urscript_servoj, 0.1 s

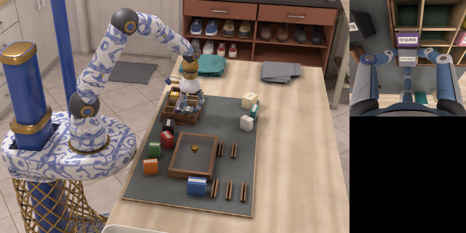R joints -33 25 8 106 -4 51 -18, 402 273 75, -2 -2 -100, 49 87 -2, 47, tips 0 -33 147, 28 16 147, -25 14 146. Torso joints 495. Base. Camera 640 -1230 1038, -16 82 -55, 98 20 0
servoj([-0.5678, 0.4309, 0.1322, 1.8418, -0.0707, 0.8985, -0.3206])
rq_move(171)
set_thumb([0.000, -0.033, 0.147])
set_index([0.028, 0.016, 0.147])
set_middle([-0.025, 0.014, 0.146])
set_torso([0.495])
set_base([0.000, 0.000, 0.0000])

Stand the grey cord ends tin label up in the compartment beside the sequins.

rq_move(164)
set_thumb([0.000, -0.034, 0.147])
set_index([0.029, 0.016, 0.147])
set_middle([-0.029, 0.017, 0.146])
set_base([0.000, 0.000, 0.0001])
